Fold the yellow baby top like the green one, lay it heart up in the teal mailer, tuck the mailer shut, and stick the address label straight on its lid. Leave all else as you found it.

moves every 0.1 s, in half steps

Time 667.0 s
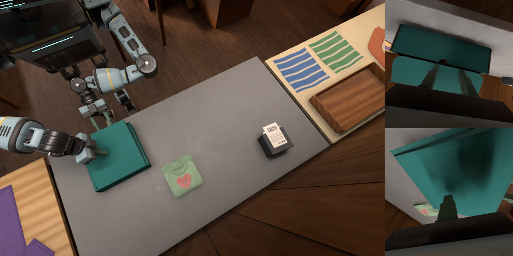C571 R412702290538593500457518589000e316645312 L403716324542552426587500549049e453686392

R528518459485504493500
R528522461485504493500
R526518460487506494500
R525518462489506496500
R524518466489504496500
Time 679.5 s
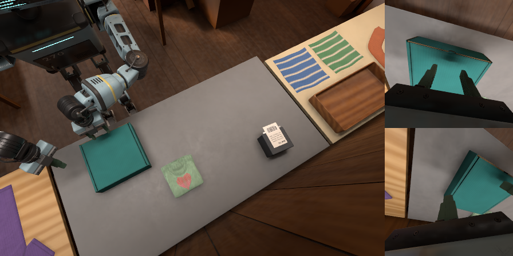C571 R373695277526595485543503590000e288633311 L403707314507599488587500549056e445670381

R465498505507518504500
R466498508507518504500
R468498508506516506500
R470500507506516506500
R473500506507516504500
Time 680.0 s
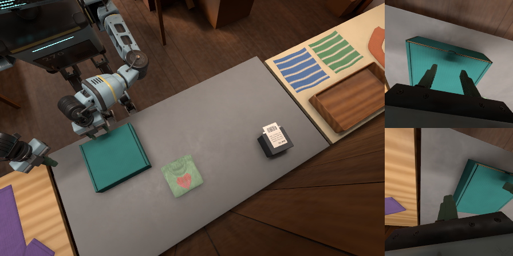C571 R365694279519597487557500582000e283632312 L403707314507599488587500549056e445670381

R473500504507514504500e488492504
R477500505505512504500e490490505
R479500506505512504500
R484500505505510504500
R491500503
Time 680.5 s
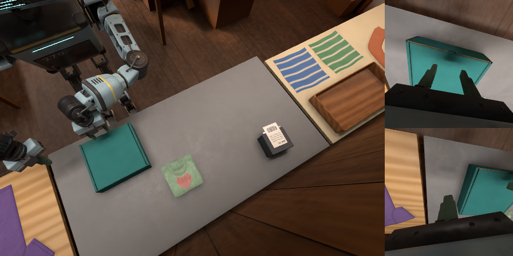C571 R359694280515598490565498576000e280631313 L403707314507599488587500549056e445670381

hold
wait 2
L500502500
L500506500
L500508500
L500510500
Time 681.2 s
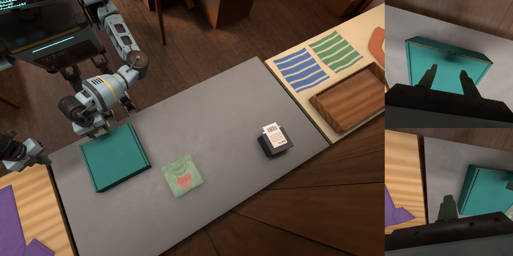C571 R359694280515598490565498576000e279630313 L403708314507599488587500549056e445671381

L498510499
L497508501
L499508502
L500510500
L500510500
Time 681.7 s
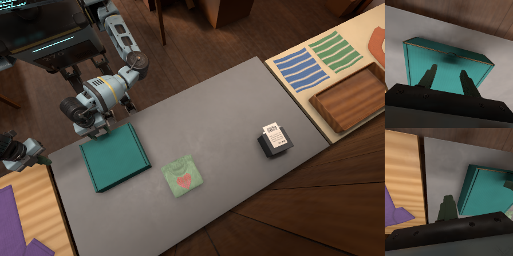C571 R359694280515598490565498576000e279630313 L403711314507599488587500549056e445672382

L500508500
L500508500
L499508502
L499510502
L500510500499500502500
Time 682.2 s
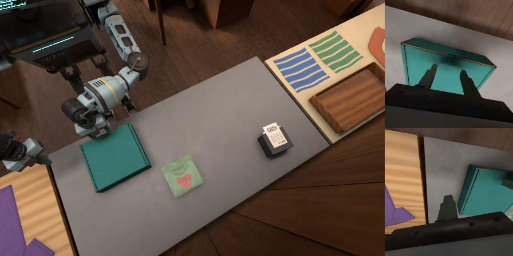C571 R359694280515598490565498576000e279630313 L403713315507599488587500549056e445674382

L498508499
L498508499
L497508501
L499510502
L500510500
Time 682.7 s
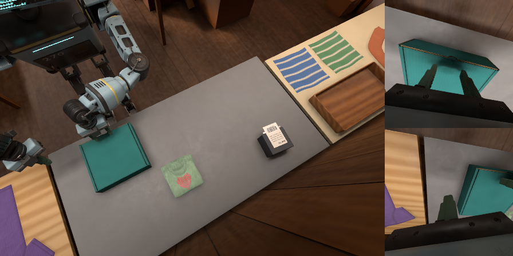C571 R359694280515598490565498576000e279630313 L403715315506599487587501549056e445675382

L500508500
L500508500
L500508500
L500508500
L499508502e502496501
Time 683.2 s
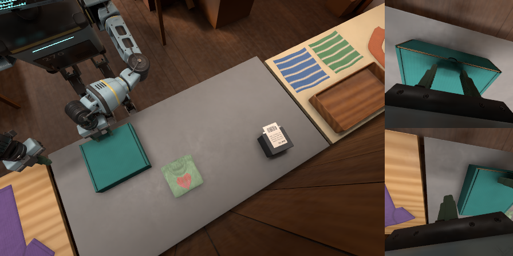C571 R359694280515598490565498576000e279630313 L403718315506599487587501549056e445676383

L499510502
L500508500
L500510500
L500510500
hold
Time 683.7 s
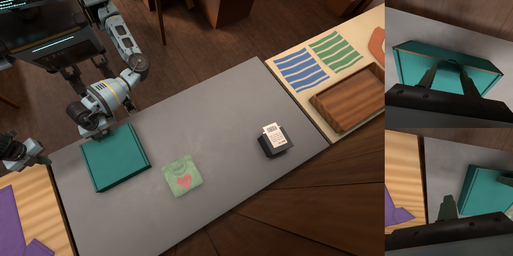C571 R359694280515598490565498576000e279630313 L403720315507599487587500549056e445676383

L500504500
hold
hold
L500486500
L502470501
L504460501
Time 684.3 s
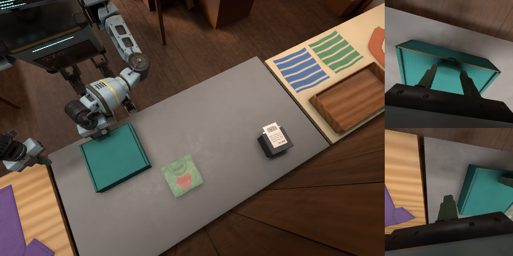C571 R359694280515598490565498576000e279630313 L403716315507599487587500549056e445675383

L505462504500502500500
L509470505499504496500
L511478504497508489497
L516484503496512486500
L518484504497514484500
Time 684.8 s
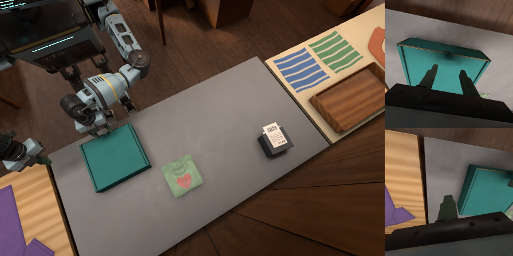C571 R359694280515598490565498576000e279630313 L406709316513598485590495543053e447671383

L521484507497514484500
L523482508496514482500
L528484509496514482500
L533484509496514482500
L535484509496516482500
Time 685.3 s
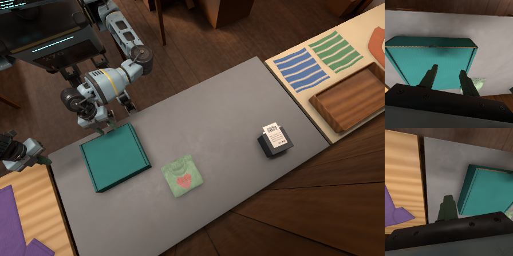C571 R359694280515598490565498576000e279630313 L413705318527594478593481531053e451667385

L536486512496516482497
L540486513494516479500e529478520
L544486513494518479500
L546486513494518479500
L548488514494518479500
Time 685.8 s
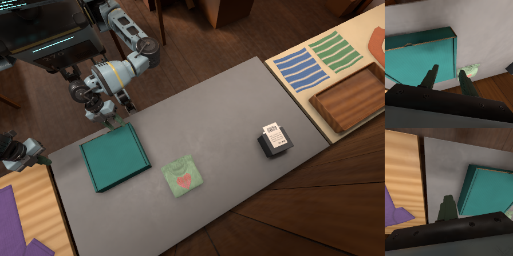C571 R359694280515598490565498576000e279631313 L425701322539586468592464517050e459662391

L550490514494518479500
L552490515494518479497
L551490517495518477500
L553492518495518477500
L554494516494518479500e534486545
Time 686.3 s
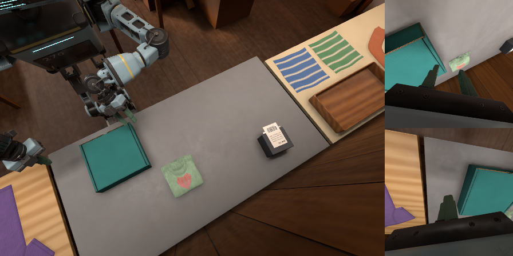C571 R359694280515598490565498576000e279631313 L439699326549575456585447504047e468660401

L554494516494518479500
L552494515495518477500
L552496515495518477496
L552496515492520479500
L553498518492520479500
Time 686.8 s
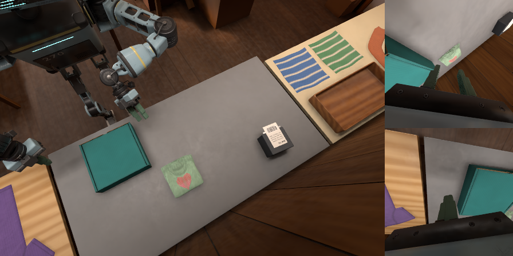C571 R359695280515598490565498576000e279630313 L453697330554561443572431494043e477658415

L555500518495518477500
L554500516495518477500e525496563
L554500516494518479500e521498564
L555500518494518479496e521500570
L557502519494518479500
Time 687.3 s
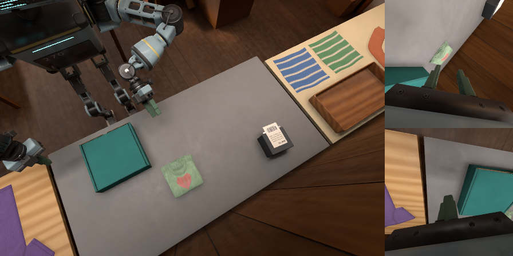C571 R359695280515598490565498576000e279631313 L468697335555547431555417487039e483658432

L556502516494518481497
L556504516494516481500
L556504516494516481500
L554504516494516481500
L553506518496516482500
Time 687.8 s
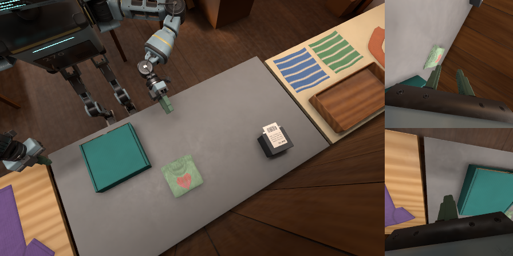C571 R359694280515598490565498576000e279631313 L483698339551534421537408484038e486661450

L553508518496516482500
L552506515495514484497e498498546
L549508516495514484500
L547506516495514484500
L546512515496512486500
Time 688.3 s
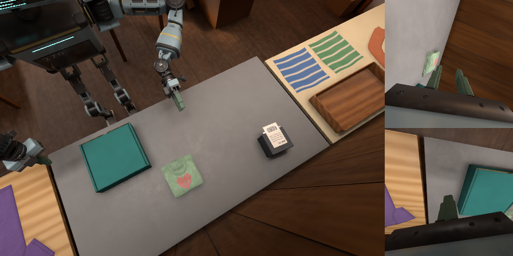C571 R359695280515598490565498576000e279630313 L497700344544523413519403485035e485662463

L544506513496512486500
L542508514496510488500
L540508513497510489497
L536508512497510489500
L532506511497508491500
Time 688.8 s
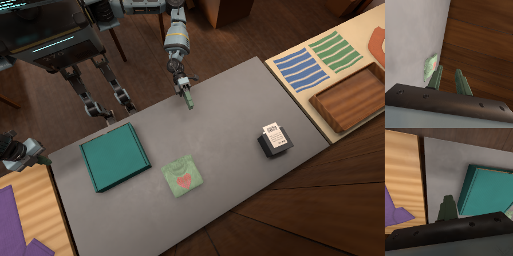C571 R359694280515598490565498576000e279630313 L508702347537515409507401486032e484664468

L519506506
L506502502
hold
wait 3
B500501500
B502504500
